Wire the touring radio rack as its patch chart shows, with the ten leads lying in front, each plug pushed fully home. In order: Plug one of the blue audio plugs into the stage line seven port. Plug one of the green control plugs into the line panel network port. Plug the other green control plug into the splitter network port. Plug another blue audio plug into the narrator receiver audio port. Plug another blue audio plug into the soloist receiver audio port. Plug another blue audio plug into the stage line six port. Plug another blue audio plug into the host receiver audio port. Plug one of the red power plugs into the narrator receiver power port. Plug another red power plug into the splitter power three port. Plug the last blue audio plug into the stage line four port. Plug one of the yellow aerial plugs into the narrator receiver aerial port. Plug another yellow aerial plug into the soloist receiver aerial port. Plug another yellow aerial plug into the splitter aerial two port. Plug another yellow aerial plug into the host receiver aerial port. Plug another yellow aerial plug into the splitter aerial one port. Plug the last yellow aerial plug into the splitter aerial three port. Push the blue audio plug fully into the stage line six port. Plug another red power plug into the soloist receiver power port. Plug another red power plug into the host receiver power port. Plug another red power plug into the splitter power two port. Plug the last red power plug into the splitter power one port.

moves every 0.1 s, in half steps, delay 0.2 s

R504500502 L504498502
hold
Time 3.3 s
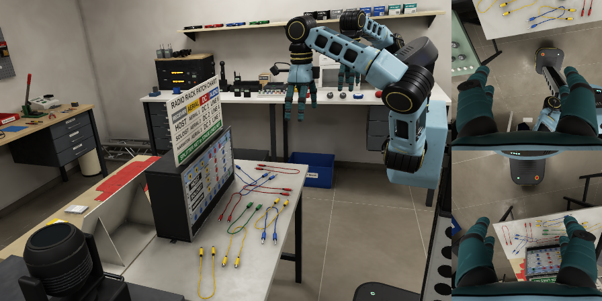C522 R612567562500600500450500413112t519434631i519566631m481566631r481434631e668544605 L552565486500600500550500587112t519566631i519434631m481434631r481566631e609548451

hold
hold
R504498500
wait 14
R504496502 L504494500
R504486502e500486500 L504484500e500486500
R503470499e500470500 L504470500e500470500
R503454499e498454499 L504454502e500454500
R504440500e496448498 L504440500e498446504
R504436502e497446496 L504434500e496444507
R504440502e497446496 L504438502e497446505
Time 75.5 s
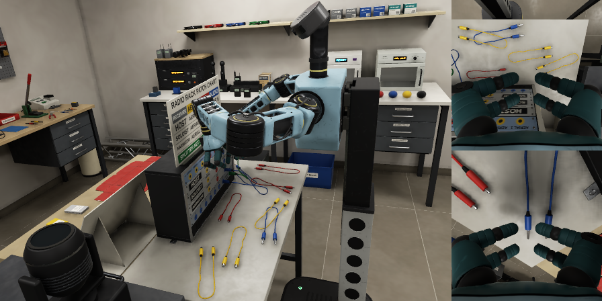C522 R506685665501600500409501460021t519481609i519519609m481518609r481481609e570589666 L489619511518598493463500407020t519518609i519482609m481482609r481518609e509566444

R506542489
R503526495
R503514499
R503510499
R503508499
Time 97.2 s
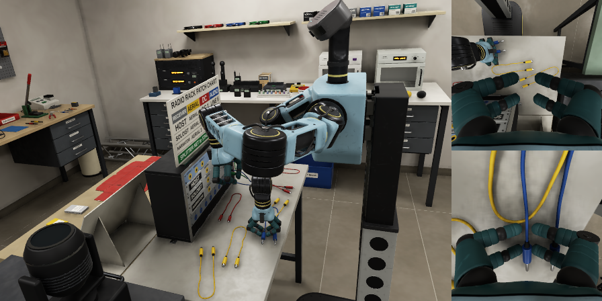C522 R523698520500600500598500478008t519488608i519513608m481514608r481487608e544604582 L497619482519598493464500407020t519518609i519482609m481482609r481518609e517565415

Rt500505500i500495500
Rt500505500i500495500
Rt499500500i500499500
Rt500505496i500492494m500491495r500508495
Rt500510492i500485487m500484488r500516488
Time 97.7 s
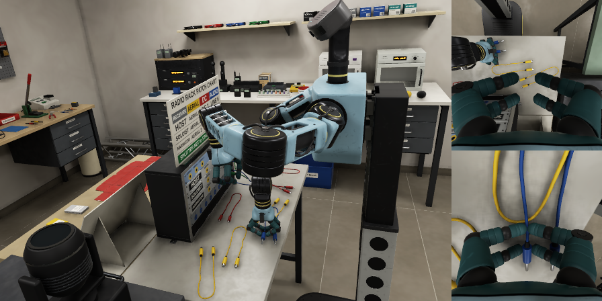C522 R523698520500600500598500478000t519493609i519509609m481515609r481486609e544604582 L497619482519598493464500407020t519518609i519482609m481482609r481518609e517565415

Rt501513488i500481481m500480482r500520482
Ri500481483m500481484r500519484
R502496501t500511490
R504484502t500510492
R502464501i500484485
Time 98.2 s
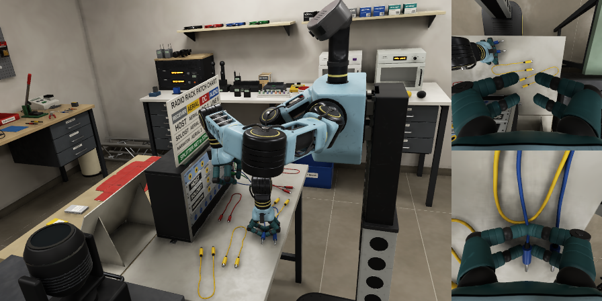C522 R523698520500600500598500478000t519495607i519506607m481512607r481488607e544604582 L497619482519598493464500407020t519518609i519482609m481482609r481518609e517565415

R501440503
R499410506t500511491
R497382514500502500500
R494358519500512500500e483424548
R493344526501528498500e487416552
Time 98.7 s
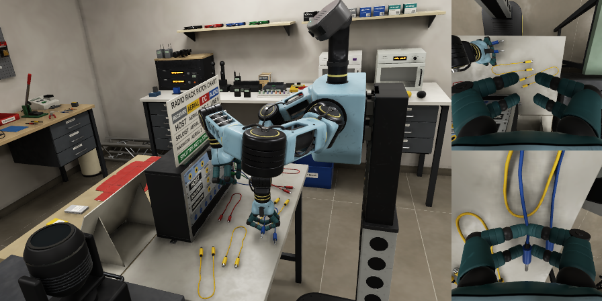C522 R523687520500600500598500478000t519495607i519506607m481512608r481489607e542597588 L497619482519598493464500407020t519518609i519482609m481482609r481518609e517565415

R492340532501540498500e493414551
R490338535501544498500
R488340539501546498500
R487340541501546498500
R486342542501546498500
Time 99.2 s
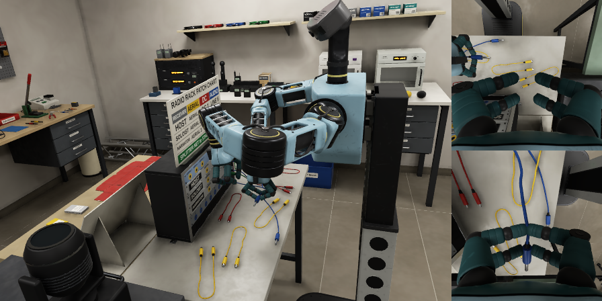C522 R521654526499600499590500457000t519495607i519506607m481512608r481489607e541579600 L497619482519598493464500407020t519518609i519482609m481482609r481518609e517565415

R487346541501546498500
R487360536501540498500e514436524
R491384529501534498500e514442517
R492408523501526498500
R496430516501522498500
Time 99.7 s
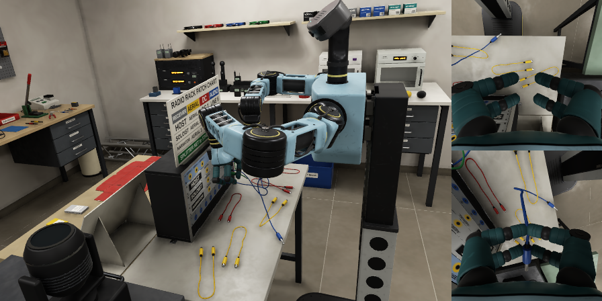C522 R517622534499600499572500430000t519495607i519506607m481512608r481489607e544565607 L497619482519598493464500407020t519518609i519482609m481482609r481518609e517565415

R497442514501518498500
R498448512501516498500
R499450511500514500500
R499450511500514500500
R500450509500514500500
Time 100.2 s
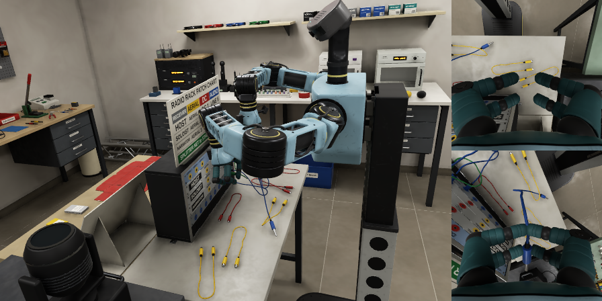C522 R516607538500600500560500420000t519495607i519506607m481512608r481489607e546559608 L497619482519598493464500407020t519518609i519482609m481482609r481518609e517565415

R500450509500514500500
R500450509500514500500
R500452509500514500500
R501452507500514500500
R501452507500516500500
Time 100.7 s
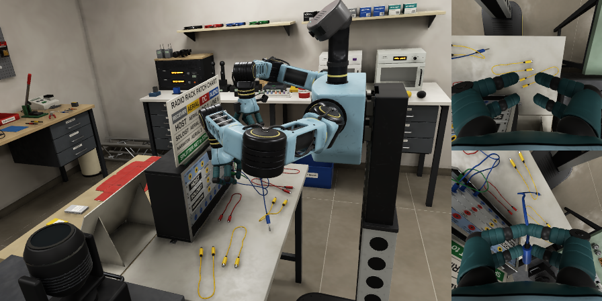C522 R515597539500600499551499414000t519495607i519506607m481512608r481489607e547555608 L497619482519598493464500407020t519518609i519482609m481482609r481518609e517565415

R500450504500516500500e507470492
R500450504500516500500
R501450503500514500500
R503450504500514500500e512458491
R503452504502514501500e515454490
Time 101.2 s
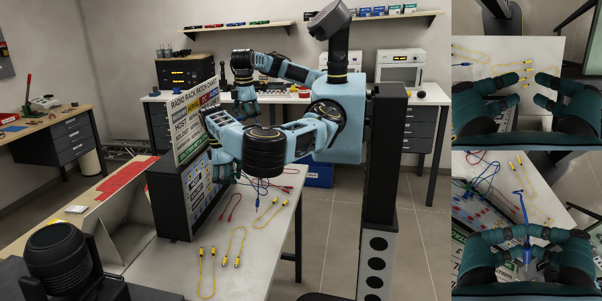C522 R514586540500600499541499409000t519495607i519506607m481512608r481489607e548549607 L497619482519598493464500407020t519518609i519482609m481482609r481518609e517565415

R504454502502516501500e515458490
R504460502500514500500
R504470502500510500500
R502480501
hold
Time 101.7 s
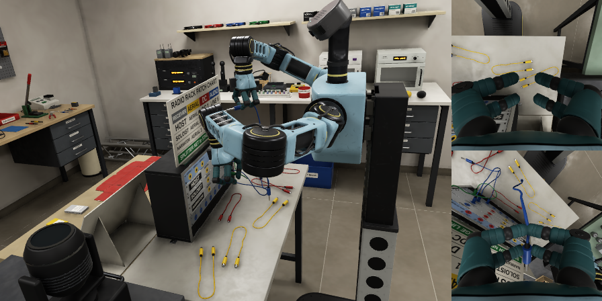C522 R514577541500600500531500405000t519495607i519506607m481512608r481489607e551542605 L497619482519598493464500407020t519518609i519482609m481482609r481518609e517565415

R504494500500502500500
hold
hold
hold
hold
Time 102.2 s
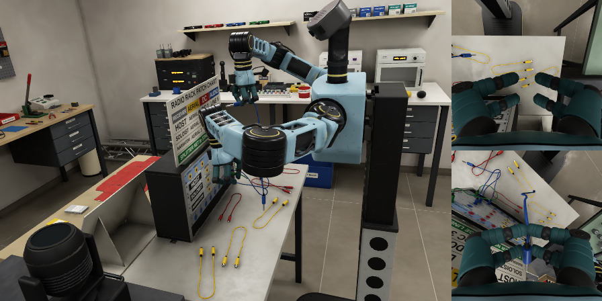C522 R514575540500600500529500404000t519495607i519506607m481512608r481489607e551541605 L497619482519598493464500407020t519518609i519482609m481482609r481518609e517565415

hold
hold
hold
hold
hold
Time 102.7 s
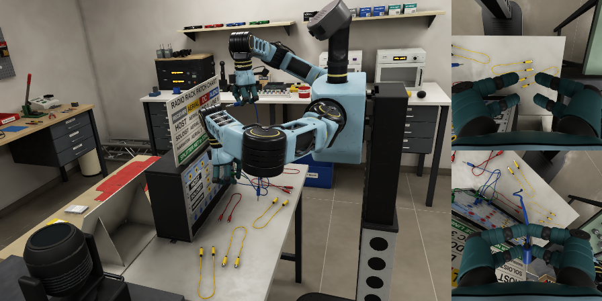C522 R514575540500600500529500404000t519495607i519506607m481512608r481489607e551541605 L497619482519598493464500407020t519518609i519482609m481482609r481518609e517565415

hold
hold
hold
hold
hold
